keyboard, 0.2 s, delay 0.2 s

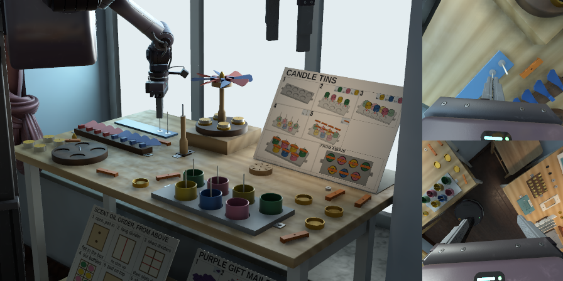R 127 170 1076, 0 100 0, 32 0 -95, 110. L -176 595 2123, 0 100 0, -7 0 -100, 2. Base. Camera 665, 0 31 95, 100 0 0

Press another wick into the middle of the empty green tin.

L> r22 s1 x2
